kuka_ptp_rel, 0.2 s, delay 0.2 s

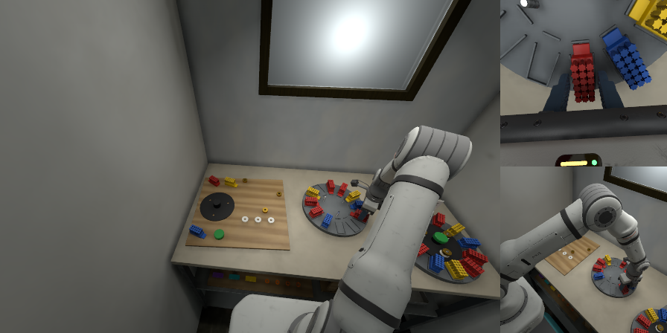R joints 30 52 93 0 35 -91, 561 -294 55, 0 0 -100, 87 -50 0, 37. Torso joints 589. Base. Camera 7 158 807, 73 7 -67, 10 -99 0

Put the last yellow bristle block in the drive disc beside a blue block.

PTP_REL {A1 -0.72, A2 -1.62, A3 0.52, A4 -0.04, A5 1.19, A6 1.75}
